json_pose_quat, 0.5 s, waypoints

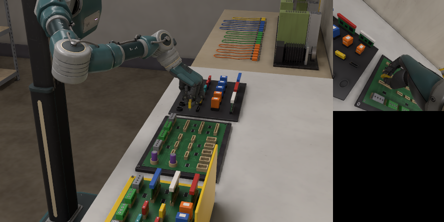R 523 -146 93, 0 1 -100, 100 1 0, 3, tips 14 35 125, 25 52 126, 6 55 125, -10 41 59, -21 40 54. Base. Camera 792 -1431 697, -24 87 -44, 96 26 0
{"arm": {"position": [0.523, -0.146, 0.093], "rotation": [0.001, -0.704, -0.710, -0.003], "gripper": 0.003, "thumb": [0.014, 0.035, 0.125], "index": [0.025, 0.052, 0.126], "middle": [0.006, 0.055, 0.125], "ring": [-0.010, 0.041, 0.059], "little": [-0.021, 0.040, 0.054]}, "base": [0.000, 0.000, 0.000]}

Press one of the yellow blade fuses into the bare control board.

{"arm": {"position": [0.519, -0.272, 0.094], "rotation": [-0.004, -0.704, -0.711, -0.004], "gripper": 0.000, "thumb": [0.018, 0.061, 0.114], "index": [0.021, 0.039, 0.120], "middle": [0.005, 0.044, 0.119], "ring": [-0.010, 0.042, 0.056], "little": [-0.022, 0.042, 0.051]}}
